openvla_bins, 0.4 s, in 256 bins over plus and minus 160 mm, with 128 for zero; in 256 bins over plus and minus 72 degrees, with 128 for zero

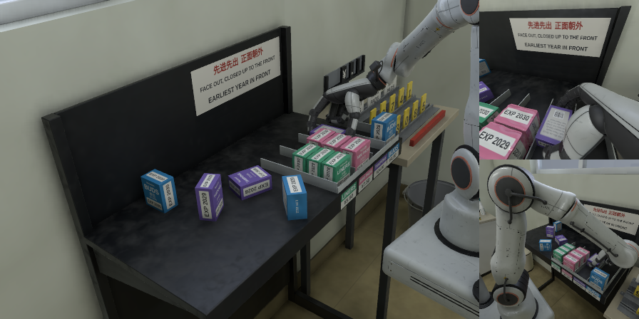R 271 -77 1390, -29 95 7, -74 -27 61, 91, tips 22 11 177, 34 124 178, 9 123 178, -14 57 94, -30 56 84. Base. Camera 651, -8 -87 -48

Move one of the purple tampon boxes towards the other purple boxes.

127 117 122 128 128 128 125 128 135 128 128 122 128 128 123 128 128 128 122 128 129 123 128 128 128
